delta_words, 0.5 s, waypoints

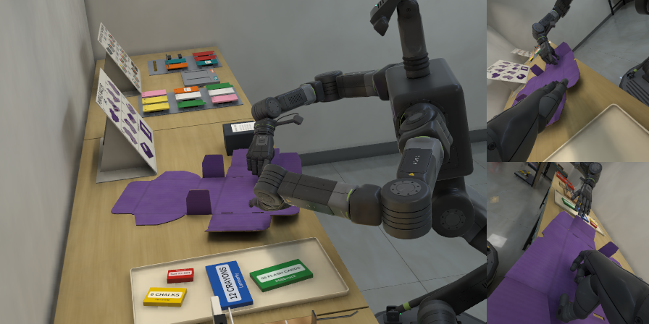R 3 839 1856, -3 99 -13, -21 -14 -97, 30, tips 16 15 107, 16 78 107, 6 43 74, -10 41 66, -21 39 59. L 16 806 1478, -3 99 10, 7 10 -99, 29, tips 56 -104 74, 27 -143 97, 5 -153 102, -18 -145 97, -40 -123 85. Base. Camera 1643, -3 38 92, 100 8 0

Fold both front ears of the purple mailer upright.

R right 1 down 6 near 1 tipaway 0 close 1t501497497i500500500m500500500r500500499l500499500 L right 30 down 41 near 32 cw 1 close 1t500500500i500500500m500500500l500500500 B500500500
